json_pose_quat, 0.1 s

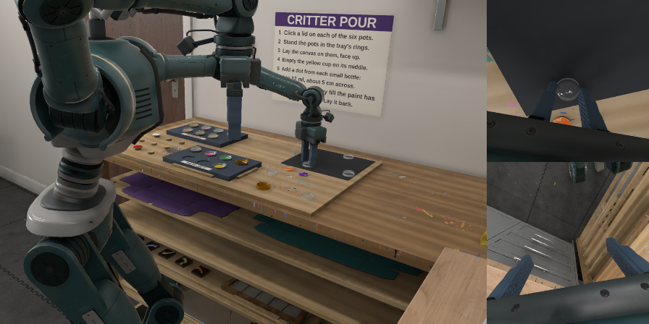R 325 -261 302, 0 0 -100, 0 100 0, 110. L 587 302 32, 0 -1 -100, 37 -93 1, 33. Base. Camera 300 -1020 500, 5 94 -34, 100 -5 2
{"right": {"position": [0.325, -0.261, 0.302], "rotation": [0.000, 0.000, 1.000, 0.000], "gripper": 0.110}, "left": {"position": [0.587, 0.302, 0.032], "rotation": [0.003, 0.982, 0.189, -0.001], "gripper": 0.033}, "base": [0.000, 0.000, 0.000]}

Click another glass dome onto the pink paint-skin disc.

{"left": {"position": [0.587, 0.303, 0.039], "gripper": 0.023}}
